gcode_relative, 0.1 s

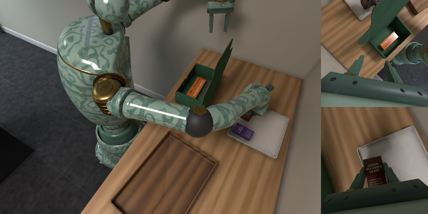R 694 -230 64, 33 27 -90, 63 -77 0, 49. L 610 123 273, -3 -37 -93, -100 7 1, 60. Base. Camera 237 -678 794, 5 59 -81, 99 -13 -4

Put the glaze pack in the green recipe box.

T1 G91 G1 X-10.6 Y-6.4 Z13.4 A-0.1 B0.3 C-0.8 S39.4
